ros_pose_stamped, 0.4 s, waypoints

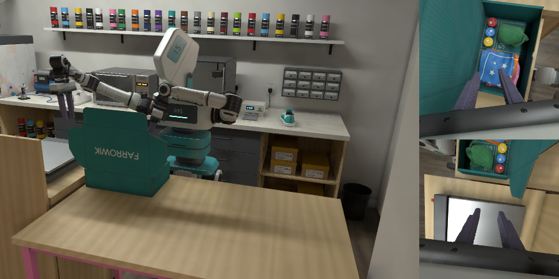R 433 -447 315, -1 10 -100, 100 2 0, 40. L 396 -61 231, 18 -31 -93, -93 -37 -6, 42. Base. Camera 1747 619 747, -91 -25 -32, -28 96 4
right_pose: {position: {x: 0.4335, y: -0.4465, z: 0.3153}, orientation: {x: -0.698, y: -0.715, z: -0.033, w: 0.037}}
right_gripper: {position: 0.0402}
left_pose: {position: {x: 0.3958, y: -0.0611, z: 0.2306}, orientation: {x: 0.811, y: -0.556, z: 0.166, w: 0.075}}
left_gripper: {position: 0.0425}
base: {forward: 0.0000, left: 0.0000, turn_left: 0.000}

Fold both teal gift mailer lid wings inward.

right_pose: {position: {x: 0.4680, y: -0.3999, z: 0.3367}, orientation: {x: -0.698, y: -0.716, z: -0.014, w: 0.017}}
right_gripper: {position: 0.0372}
left_pose: {position: {x: 0.4259, y: 0.0346, z: 0.3285}, orientation: {x: 0.745, y: -0.665, z: 0.046, w: 0.015}}
left_gripper: {position: 0.0395}
base: {forward: -0.0001, left: 0.0001, turn_left: 0.000}
